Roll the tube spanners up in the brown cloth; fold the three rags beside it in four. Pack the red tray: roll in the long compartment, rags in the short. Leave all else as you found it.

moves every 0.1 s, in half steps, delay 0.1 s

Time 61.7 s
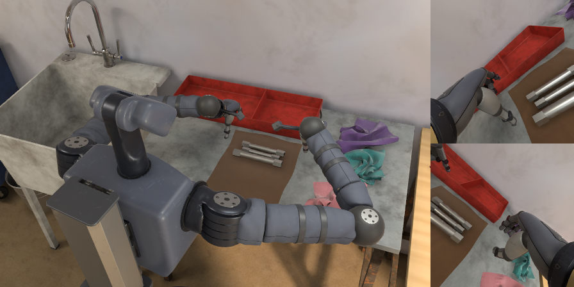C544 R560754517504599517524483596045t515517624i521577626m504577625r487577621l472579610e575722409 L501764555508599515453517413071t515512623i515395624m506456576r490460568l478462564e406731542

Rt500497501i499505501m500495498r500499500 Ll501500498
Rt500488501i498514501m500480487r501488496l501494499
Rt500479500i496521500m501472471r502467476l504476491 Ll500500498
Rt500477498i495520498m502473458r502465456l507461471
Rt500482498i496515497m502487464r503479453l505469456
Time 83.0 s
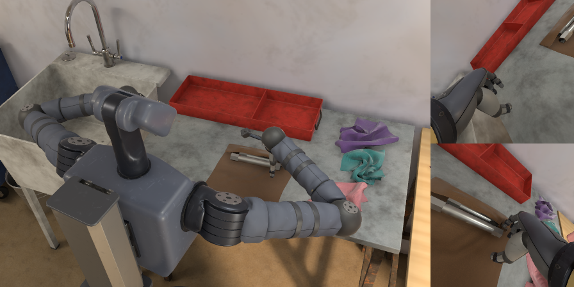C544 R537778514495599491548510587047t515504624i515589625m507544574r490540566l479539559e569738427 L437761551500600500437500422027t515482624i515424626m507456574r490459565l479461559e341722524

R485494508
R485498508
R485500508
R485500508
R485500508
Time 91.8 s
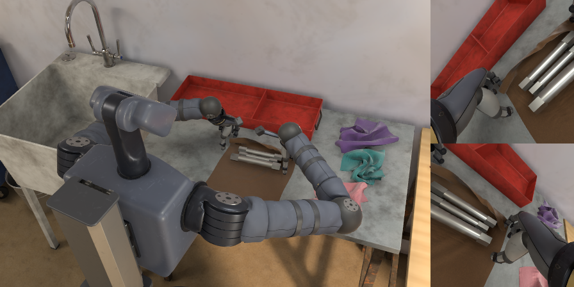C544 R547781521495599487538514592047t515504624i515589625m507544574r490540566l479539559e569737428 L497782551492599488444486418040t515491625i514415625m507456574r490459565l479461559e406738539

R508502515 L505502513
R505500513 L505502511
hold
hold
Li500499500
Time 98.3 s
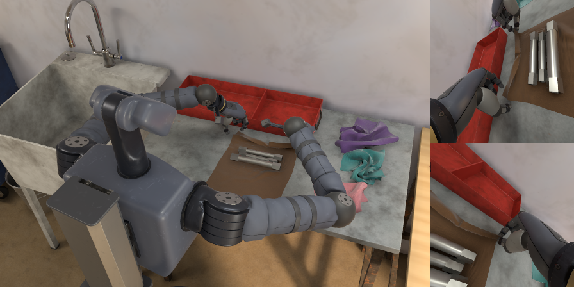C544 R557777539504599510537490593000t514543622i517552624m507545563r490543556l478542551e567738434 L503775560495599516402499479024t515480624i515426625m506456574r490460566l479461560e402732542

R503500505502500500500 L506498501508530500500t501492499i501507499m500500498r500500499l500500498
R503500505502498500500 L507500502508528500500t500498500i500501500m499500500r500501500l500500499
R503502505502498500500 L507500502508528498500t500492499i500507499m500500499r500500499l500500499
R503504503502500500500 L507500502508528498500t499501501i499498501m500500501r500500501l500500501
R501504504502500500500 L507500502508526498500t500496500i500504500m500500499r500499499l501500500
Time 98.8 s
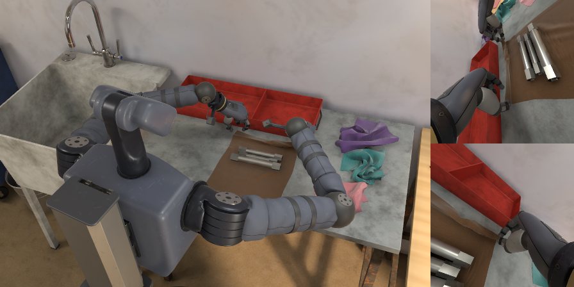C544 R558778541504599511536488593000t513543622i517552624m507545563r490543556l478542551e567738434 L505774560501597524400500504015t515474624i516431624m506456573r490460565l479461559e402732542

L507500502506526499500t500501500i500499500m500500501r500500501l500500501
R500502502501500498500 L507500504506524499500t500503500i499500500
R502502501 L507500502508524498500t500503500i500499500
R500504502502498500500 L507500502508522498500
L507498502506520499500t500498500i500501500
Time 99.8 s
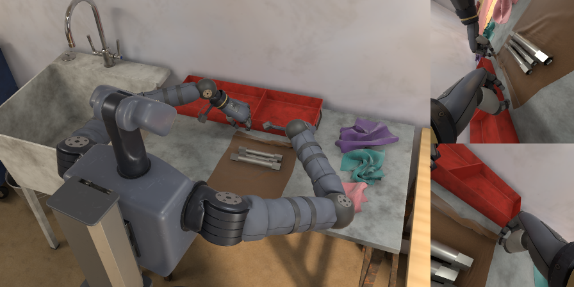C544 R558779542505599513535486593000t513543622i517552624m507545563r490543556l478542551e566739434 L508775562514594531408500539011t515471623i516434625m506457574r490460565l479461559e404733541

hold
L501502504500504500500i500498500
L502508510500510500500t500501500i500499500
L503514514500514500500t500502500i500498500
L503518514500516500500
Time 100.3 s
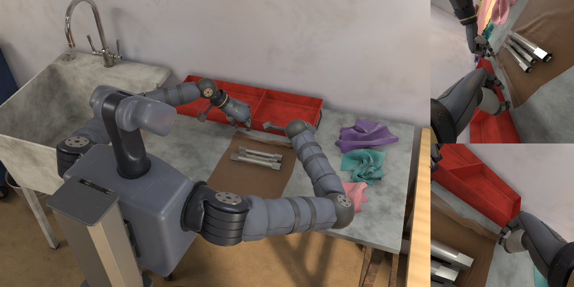C544 R558779542505599513535486593000t513543622i517552624m507545563r490543556l478542551e566739434 L509776564516594530410500545018t515476624i515430626m506457574r490460566l479461560e405733541

L504520509500512502500
L503522505
L501522506500502502500e506500499
L501520504500500502500
L500512502502500501500
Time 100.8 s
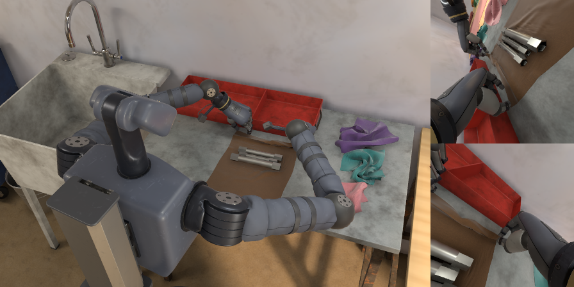C544 R558779542505599513535486593000t513543622i517552624m507545563r490543556l478542551e566739434 L510782566516594530413499549020t515477624i515429626m506457574r490460566l479461560e408735540

hold
hold
L500500500
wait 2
L500502500
L500504500
hold
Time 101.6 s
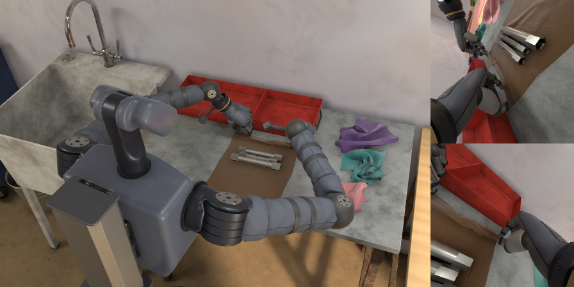C544 R558779542505599513535486593000t513543622i517552624m507545563r490543556l478542551e566739434 L510783566516594531413498550020t515477624i515429626m506457574r490460566l479461560e408735540

hold
L500504502
Lt500496499i500503499l500500499
L500504500t501492499i501507499m500500498r500500498l500500498
L502504500t501486497i501514497m500500497r500500497l501500497
R500500500 Lt502479494i503521494m500500497r500500497
Lt502479493i503522493m500500497r500500497l501499497
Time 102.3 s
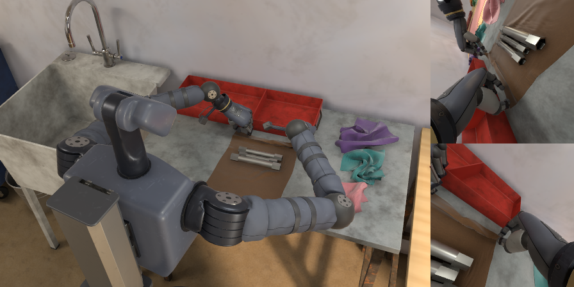C544 R558779542505599513535486593000t513543622i517552624m507545563r490543556l478542551e566739434 L510783566516594530413498550005t516467623i516438624m506457572r490460564l479461558e409735540

L500502502t499510503i499490503m500500502r500500502l500500502
L502500500t499511504i498489504
L502502500t499512504i498488504m500500502l500500502
L502506500t500501500i499497501m500500501l500500501
L502506500t500493498i500504499m500500499r500499499l500500499
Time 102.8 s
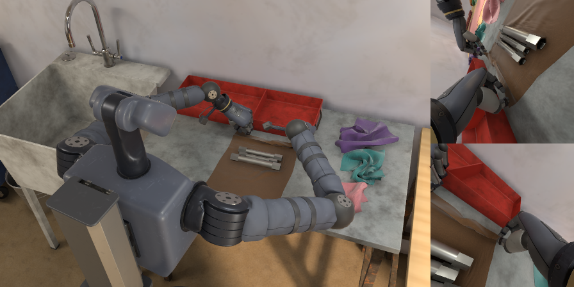C544 R558779541505599513535486593000t513543622i517552624m507545563r490543556l478542551e566739434 L510783566516594531413498550006t515469624i516440624m507457573r490460565l479461559e409735540

L504506499t501484495i502513496m500500497r500500497l500500498
Lt503477492i504520492
Lt503477490i504523489m500500497r500500497l501499497
L500500500t503480491i504520490m500500497r500500497
Lm500500497r500500497l501499498
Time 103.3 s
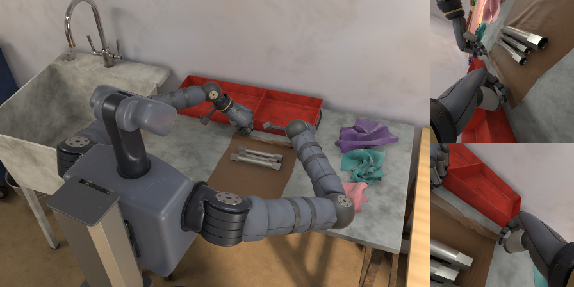C544 R558779542505599513535486593000t513543622i517552624m507545563r490543556l478542551e566739434 L511784566516594531413498550000t515457621i518448622m507457569r490460561l479460555e410735540

Lt503480490i503520489m500500497r500500497l500500498
L500500500t503478489i504521489m500500497r500500497l500500498
Lm500500497l500500498
Lt504479490m500500497r499499498l500499498
L500498498t503486495i502514494m500500497r499499498l500499498
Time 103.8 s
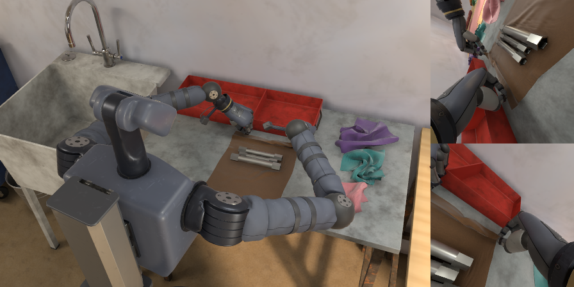C544 R558779542505599513535486593000t513543622i517552624m507545563r490543556l478542551e566739434 L511783566516594531413498550000t514456621i517448623m507456565r490460558l479460552e410735540

L498496499498500499500t501505503i498494502m499500510r500500508l500501507
L498492500t501508503i499494503
L496490501496500501500t500508502i499494502
L496490499496500499500t500508501i499495501m500500502r500500502
L496492499t500503501i500499500m500500501r500500501
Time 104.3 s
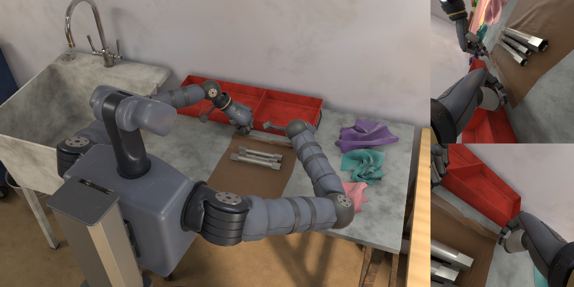C544 R558779542505599513535486593000t513543622i517552624m507545563r490543556l478542551e566739434 L510782566516595528413500550000t515464624i516442625m506457574r490460565l479461559e409735540

L496494499498500499500t500506500i499495500
L496492501t500502500i500498500
L496494501498500499500t500507500i499492500
L496496501498500499500t500502500i499496500m500500499
L496498499498500499500t500508500i499491500
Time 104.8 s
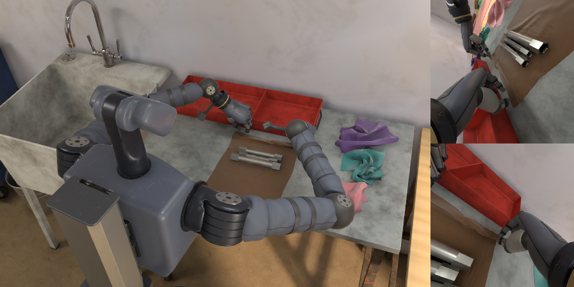C544 R558779542505599513535486593000t513543622i517552624m507545563r490543556l478542551e566739434 L509780566517595526413502550011t515472624i515435625m506457575r490460566l479461559e408735540

L496498499t500503500i500497500
L496498501500500498500t500507500i500493500
L496498501499500496500t500505500
hold
hold
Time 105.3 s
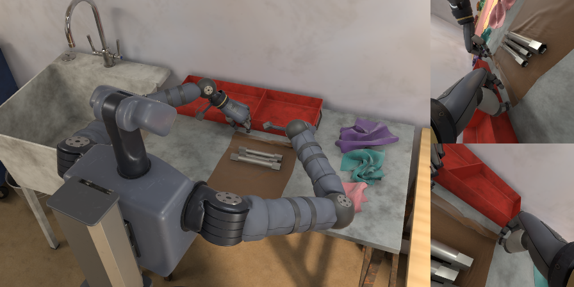C544 R558779542505599513535486593000t513543622i517552624m507545563r490543556l478542551e566739434 L508780566519595525413505550022t515479624i515427625m506457574r490460566l479461559e406736540

hold
L500502500
L504506499500500502500
L505510497
L507512496501500504500
L507512496
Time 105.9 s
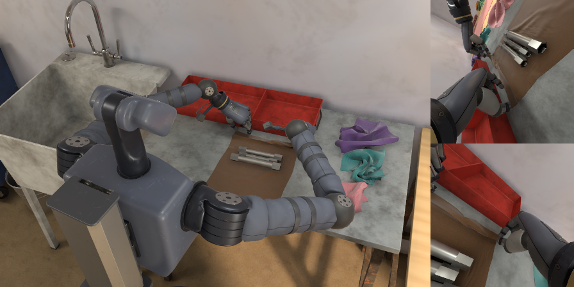C544 R558779542505599513535486593000t513543622i517552624m507545563r490543556l478542551e566739434 L509782565518595525413503550023t515480624i515427625m506457574r490460566l479461559e408736540

L505506497500500502500
hold
hold
hold
L500502502
L500506502
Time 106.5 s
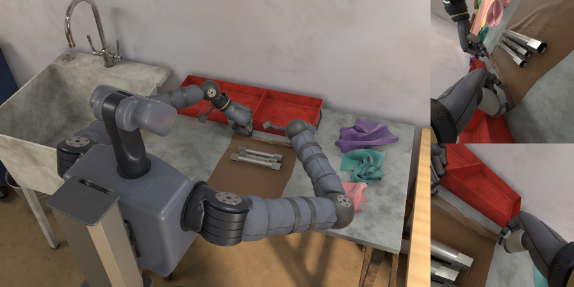C544 R558779542505599513535486593000t513543622i517552624m507545563r490543556l478542551e566739434 L510783565517595526413502550023t515480624i515427625m506457574r490460566l479461559e409736540

L500508502
L500508502
L500510502
hold
Lt501500500
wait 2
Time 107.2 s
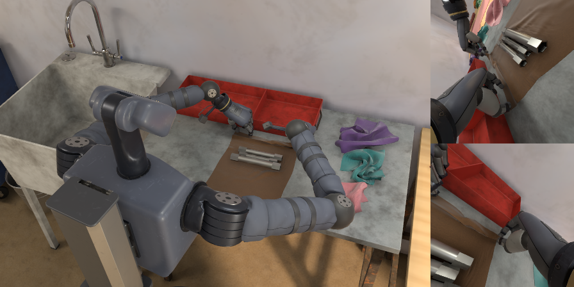C544 R558779541505599513535486593000t513543622i517552624m507545563r490543556l478542551e566739434 L510783565517595526413502549023t515480624i515427625m506457574r490460566l479461559e409736539

hold
hold
L500510502500500502500t501499501
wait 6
L500508502493504504500
L500508502487506507500
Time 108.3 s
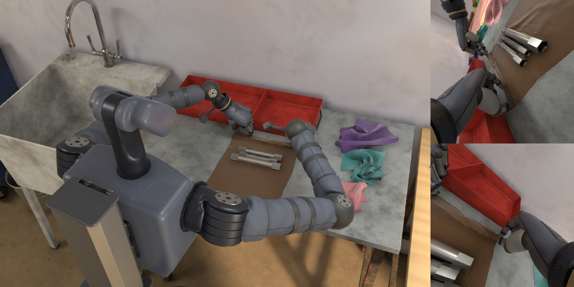C544 R558779541505599513535486593000t513543622i517552624m507545563r490543556l478542551e566739434 L510783565516595527413500549023t515479625i515427625m506457574r490460566l479461559e410736539

L500506502485506508500
L500506500484508510500t501500500
L500506500484508510500
L500504500485506508500t501501500
L498504499
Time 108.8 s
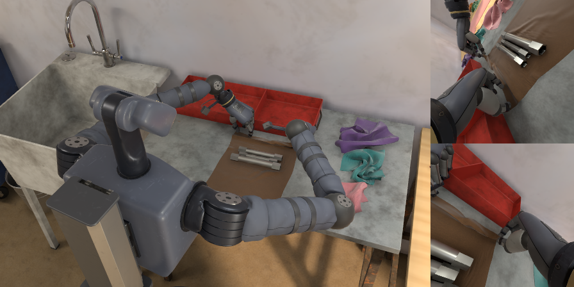C544 R558779542505599513535486593000t513543622i517552624m507545563r490543556l478542551e566739434 L510783565508599512417500555023t514479625i515427625m506457574r490460566l479461559e420733538

hold
L498504499498500500500
hold
Lt503501499
hold
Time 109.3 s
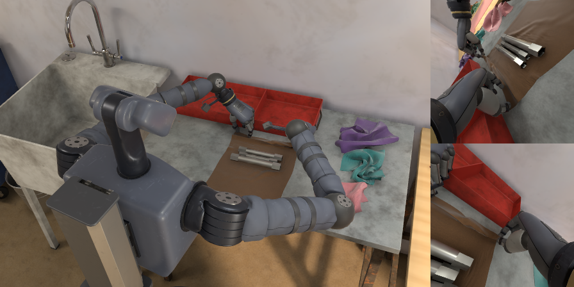C544 R558779542505599513535486593000t513543622i517552624m507545563r490543556l478542551e566739434 L510783565507599510417500556023t514479625i515427625m506457574r490460566l479461559e421733538

L500506500
L500508500t500500501
hold
L500510500t499495500i501505500m500500499r500500499
Lt499491499i501509499m500500497r500500497l500500497
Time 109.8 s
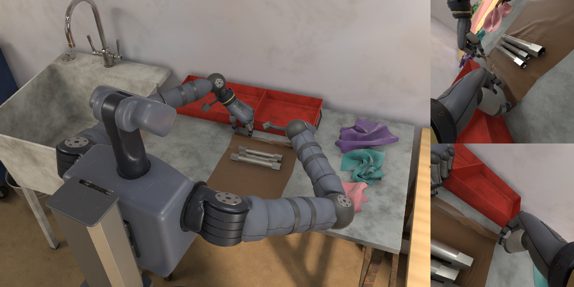C544 R558779541505599513535486593000t513543622i517552624m507545563r490543556l478542551e566739434 L510783565507599510417500556023t516480624i515428625m506457574r490460566l479461559e421733537

Lt499492499l501500497
Lt500495499i500505499m500500497r500500497
Lt500498500i500502500m500500497r500500497l500500498
Lt500499500i499500500l500499498
Lt500500501i500499500r499499499l500499499
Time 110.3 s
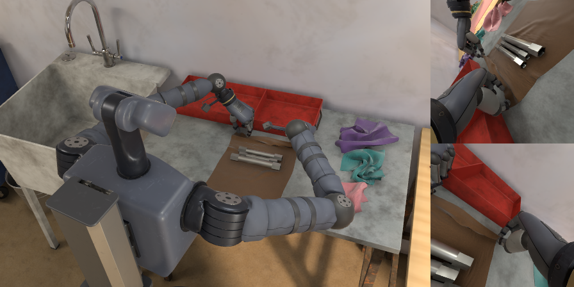C544 R558779541505599513535486593000t513543622i517552624m507545563r490543556l478542551e566739434 L510783565507599510417500556014t515475624i516434625m506457569r491460561l479460555e421733537

Lm500500501r499499501l500500501
Lm500500502
Li499499501r500500502l500501502
Lt500501500m500500502
Lr500500502
Li500499500m500500502l501500501
L502510500t500502500i500497500m500500502r500500502l500500502
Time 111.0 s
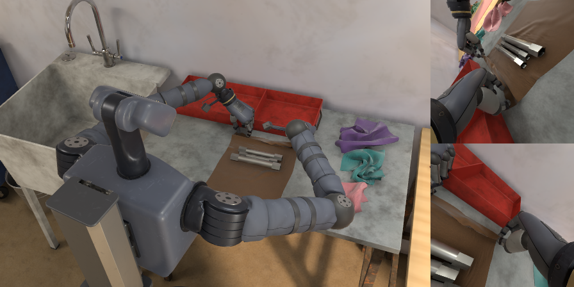C544 R558779541505599513535486593000t513543622i517552624m507545563r490543556l478542551e566739434 L510783565507599510417500556015t515475624i515433625m506457571r490459564l479461557e421733537

Lt500503500i500495500m500500502r500500502
Lm500500502
Lt500503501i499496501
Lt500500501i500498500
Lt500495500i500503500m500499499r500500499l501500500
Lt501489498i501510498m500500497r500500497l501500498
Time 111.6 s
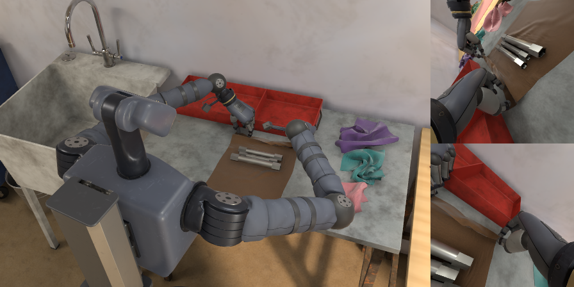C544 R558779541505599513535486593000t513543622i517552624m507545563r490543556l478542551e566739434 L510783565507599510417500556017t515476624i515430625m506457574r490459566l478461559e421733537

L502510500t501483495i502516496
Lt502477493i503520494m500500497r500500497l501500497
L503508497t502484495i502513496m500500497r500500497
Lt501493499i501506499m500500497l501499498
Lt500498500i499501500m500500497r500500497l500500498
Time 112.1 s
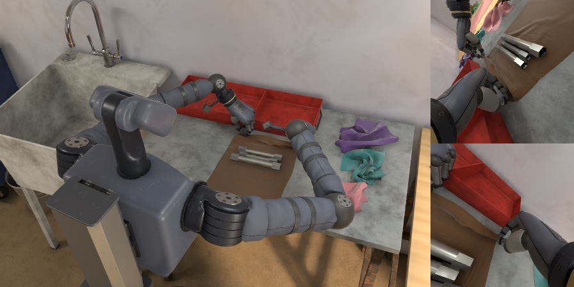C544 R558779541505599513535486593000t513543622i517552624m507545563r490543556l478542551e566739434 L511784564507599510417500556000t516460621i518446622m506457569r490460561l479461555e421733537

L500506500t500501501i499499501m500500497l500500498
Lt500502501i499498501m500500497r500499497l500500498
Lt499503502i499497502m500499498
Lt499504502i499496502r500498499l500499499
Lm500500502r500499501l500499501
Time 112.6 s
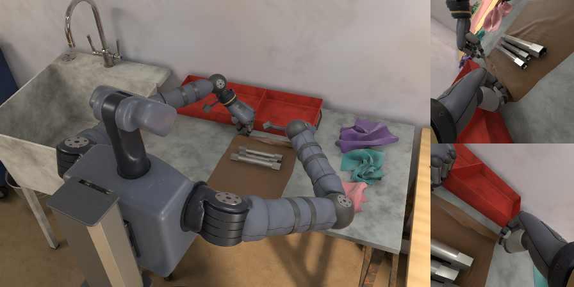C544 R558779541505599513535486593000t513543622i517552624m507545563r490543556l478542551e566739434 L511784564507599510417500556000t516460622i517445623m507456565r490459558l479460553e421733537

Lm500500503r500500503l500500502
Lt500504501m500500504r500501503l501500503
Lt500503501m500500503r500501503l501501503
Lt500499500i500501500m500500501r500500501l500500501
Lt500497500i500502500m500500499r500500499l500500499
L500508500t502488496i502511496m500500498
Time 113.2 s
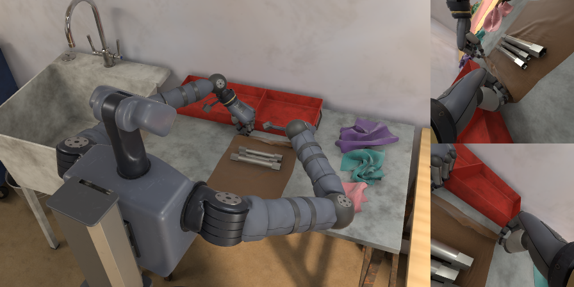C544 R558779542505599513535486593000t513543622i517552624m507545563r490543556l478542551e566739434 L511783564507599510417500556000t515461623i516444624m507456569r490459561l479460556e421733537

Lt503477490i504522490m500500497r500499498l500499498
L498508500t504474487i505526487m500500497r500499497l500499498
Lm500500497l500499498
Lt503473486i505526486r499499497l500499498
Lt503472486m500499498l500499498
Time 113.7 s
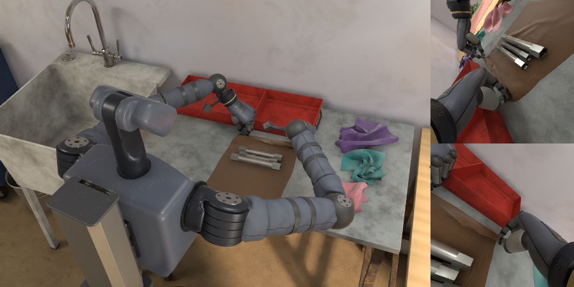C544 R558779541505599513535486593000t513543622i517552624m507545563r490543556l478542551e566739434 L511783564507599510417501556000t516459623i517447624m507456565r490457557l478459552e421733537

hold
Li506526485
L498508500t504472486m500500499
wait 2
R500498500 L496500499504498499500i506527485
R500494500502500500500 L495492497508494498500
R498488499504500499500 L495484495509492496500
R497486497506500499500 L494478491511492493500
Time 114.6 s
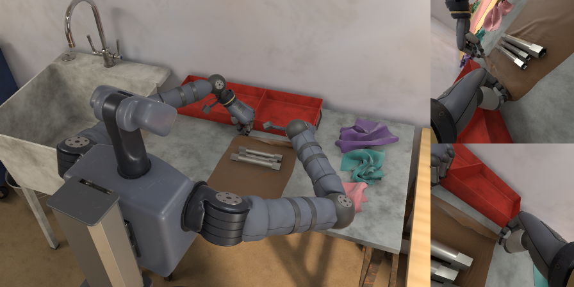C544 R558778542505599514535485593000t513543622i517552624m507545563r490543556l478542551e567739433 L510782564508599514415499553000t515459623i517446624m507455563r490457556l478458551e416734539

R499486494507500496500 L491476488513494493500t503478490i504521490r500499499
R498486492507500496500 L491476488515494492500t501486495i502513495m500499499l500500499
R496484491508500498500 L490478486515494492500t501489496i502511496
R495484489510500498500 L489480482513494493500t501488496
R494484485510502498500 L489482482513496493500
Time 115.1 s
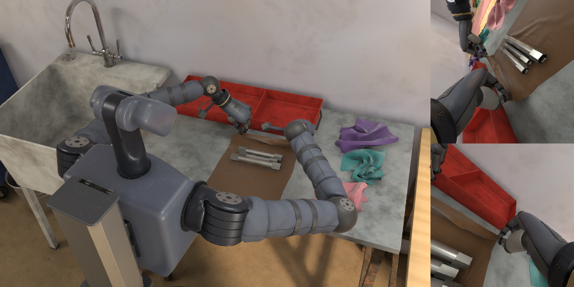C544 R558774540508597521534478591000t513543622i517552624m507545563r490543556l478542551e568739429 L508776561514595527412499548000t515460623i516446624m507454562r490456556l478458550e405733541

R494484485509500496500 L489484482513496493500
R495486487509500496500 L490486484513496493500
R495488487508500498500 L490488486511498493500i502512495m500501501e474492504
L494494491
R500498498 L497498497
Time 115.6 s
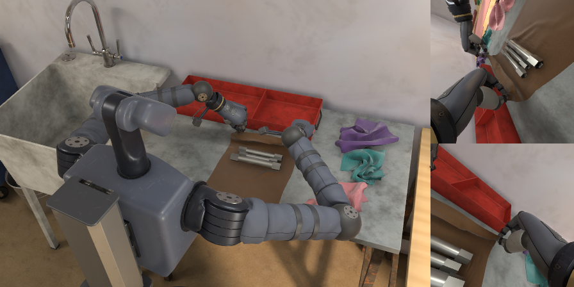C544 R556770536511595529534469589000t513543622i517552624m507545563r490543556l478542551e569740424 L506772557519591538411500545000t515460623i517446624m507455562r490456555l478458550e398732542

hold
hold
hold
R499494494503500497500 L497494497502500500500
R496488491505500497500 L494488493506498499500
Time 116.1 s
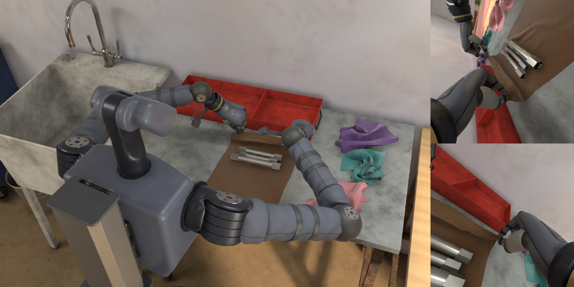C544 R556770537511595529534469589000t513543622i517552624m507545563r490543556l478542551e569740424 L505772557519591537411500545000t515460623i517446624m507455563r490456555l478458550e398732542

R495486487506500499500 L493486489507496496500
R494486485508500498500 L491486490507498496500
R494486485507500496500 L491486488507498496500
R492486483507500496500 L490486486509498496500
R491488482508500498500 L490490484509498496500
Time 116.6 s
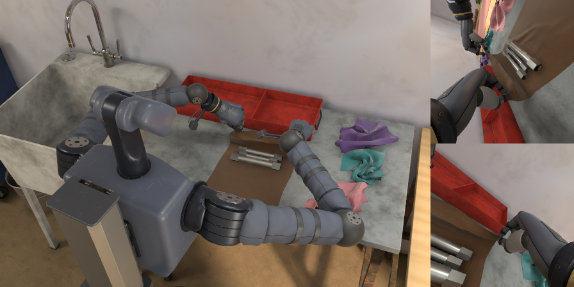C544 R555766533513593534533463587000t513543622i517552624m507545563r490543556l478542551e570740420 L504768554521588543410500543000t515460623i517446624m507455563r490456555l478458550e394731542

R491490480508500498500 L490492484509496496500
R491492480506500499500 L491494482510498498500
R491494480505500497500 L489494482510498498500
R491496482505500497500 L489496482507498496500
R491496482506500499500e504494481 L491498482507498496500
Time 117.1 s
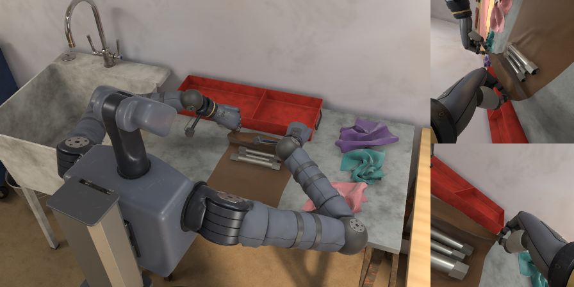C544 R552764528516590541532456584000t513543622i517552624m507545563r490543556l478542551e570740413 L501765550523582553409499541000t515460623i517446624m507455563r490456555l478458550e390732542

R493498481504500499500 L492498483507500496500
R494498485504500499500 L494498485505500497500
R496500493 L496498491
hold
R500500500
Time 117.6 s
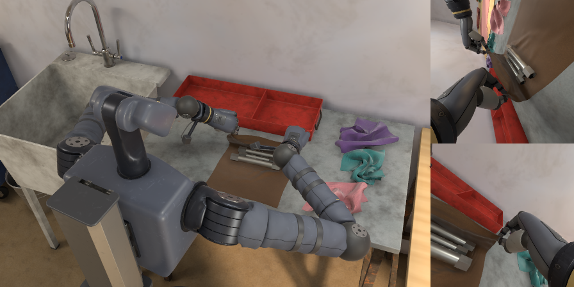C544 R551763524517588544531453582000t513543622i517552624m507545563r490543556l478542551e571740410 L499765546525579556409500540000t515460623i517446624m507455563r490456555l478458550e388733541

hold
R500500498 L500500498
R496500493502500500500 L498502492502500500500
R494502485 L495502487504498499500
R491504480502500500500 L490504484
R491504480504500499500 L489506482504498499500
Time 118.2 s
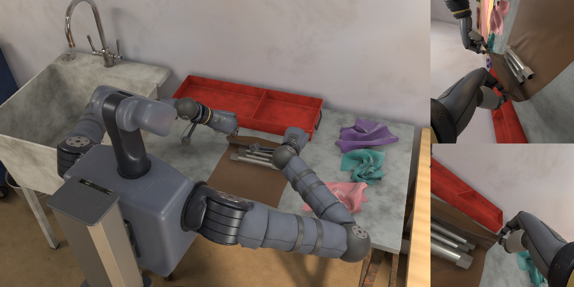C544 R550763522517588545531452582000t513543622i517552624m507545563r490543556l478542551e571740407 L498765544525578558408500540000t515460623i517446624m507455563r490456555l478458550e387735541

R491506480504500499500 L491508482
R491508480504500499500 L491508480504500499500
R491510480503500497500 L491510480504500499500
R490512478503500497500 L491512480504498499500
R491514480504500499500 L491512482504498499500
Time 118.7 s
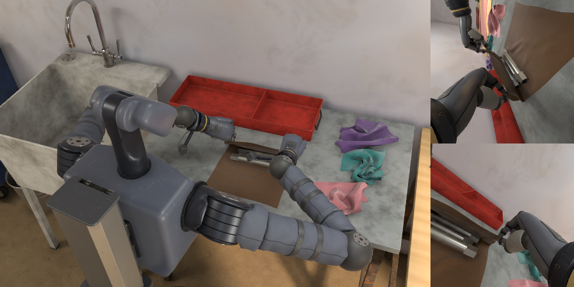C544 R547766516519586548530449580000t513543622i517552624m507545563r490543556l478542551e570741402 L496767539525576560408500539000t515460623i517446624m507455563r490456555l478458550e385738540

R491514482506500499500 L492514483506500499500
R494518483506500499500 L492516485506500499500
R494522483506500499500 L492518485506500499500
R494524485506500499500 L494518485505500497500
R494524485 L495520487503500497500
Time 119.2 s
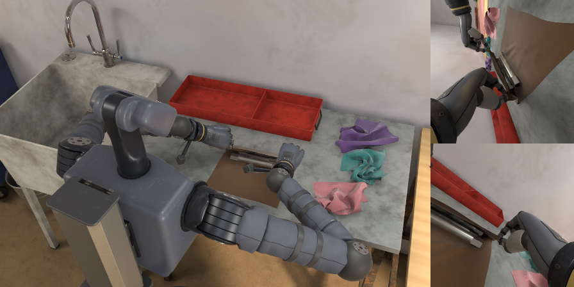C544 R545770512520583552530445578000t513543622i517552624m507545563r490543556l478542551e569742397 L494771535526572564408499538000t515460623i517446624m507455563r490456555l478458550e384742538

R495524489502500500500 L495520489
R496522491 L496520491
R496520493 L496520491
R496520493 L496518493e497504497
R499518494 L497516495
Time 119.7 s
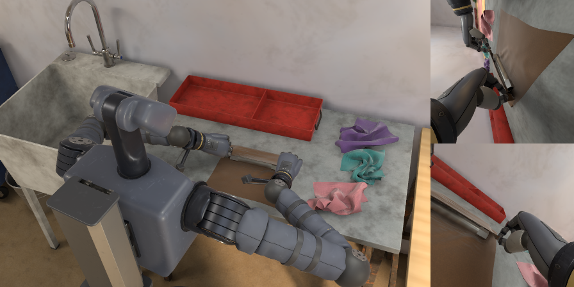C544 R544777509520582554529443577000t513543622i517552624m507545563r490543556l478542551e567745394 L493777532527571565408500538000t515460623i517446624m507455563r490456555l478458550e383746536

R499516496 L499512496502500500500
R500508498 L499508496
hold
R500500500
hold
L500502500
R500504500 L498504500
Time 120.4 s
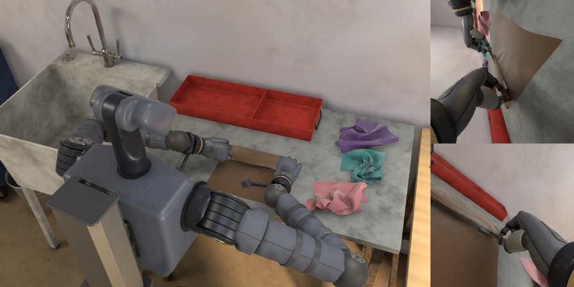C544 R544779508520582554529443577000t513543622i517552624m507545563r490543556l478542551e566745393 L492779531527570566408500538000t515460623i517446624m507455563r490456555l478458550e382747535

R500506500 L498506500
R500508502 L499508502
R500508502 L497508503
hold
Lt502486495i503513495l501500501
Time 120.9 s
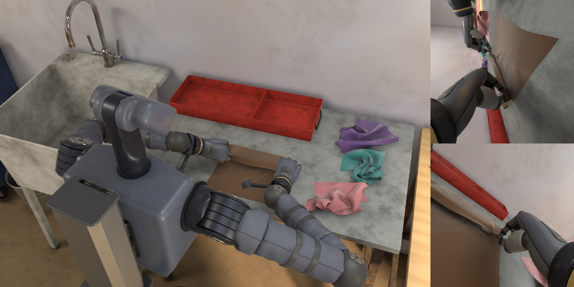C544 R544781509520582554529443577000t513543622i517552624m507545563r490543556l478542551e566746393 L492781532527570566408500538000t515460623i516446624m507455563r490456555l478458550e382748535

L500502500t502483493i503517493
Lt502479491i503520491
Lt503476489i504523488
Rt506525488i505475486l500500501 Lt503478490i504521490r500501501
R500498498t504515494i502485493m500500502r500499502l501498502 L499500502t502487495i502513495m500500503r500502504l501501503
Rt503498500i500501499m500499507r500498507l500499504e504492501 L497500503t501502500i500499500m500503506r500502507l501503505
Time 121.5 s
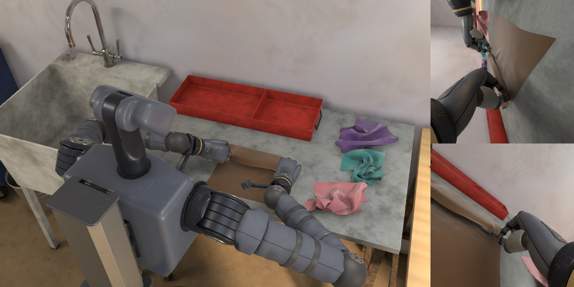C544 R544781509520582554529443577000t513543622i517552624m507545563r490543556l478542551e566746393 L492781532527570566408500538000t515459623i516446624m507455563r490457556l478458551e382748535

R500498498t503491502i499507502m500497508r500497507l501498505 L495500503t500507501i499494501m499501510l501502507
R499498496t503487502i498511502m500499508r500499507 L493500504t501511501i499490501
R497496497t502488502i498510502l500500502 Lt500510501i499490501r500500502l500500504
Ri499507500r500500502l500500502 L494498501t500507500i499493500m500500502r500500502l500500502
R500498498t500497500i500503500m499501501r500500502 L494498501i499497500m500500501
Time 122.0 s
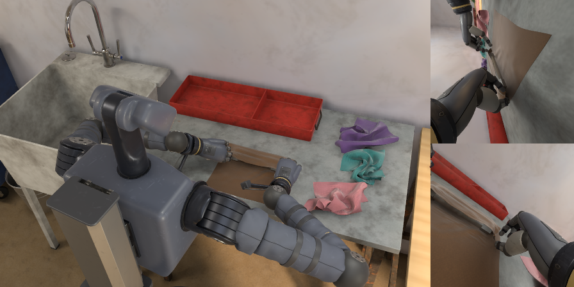C544 R543780508520582554529443577009t515529625i515564626m507543573r490540565l478540557e567745393 L490781532527570566408500538009t515470624i516436626m506456574r490459564l479461559e380747535

R500498498i500501499r500500501l500500502
L498500500r500501501
Rl501500501
L500500500r500501501
hold
R500492498498498500500t500499500i500502501 L498492499498500500500t500502500i500498500
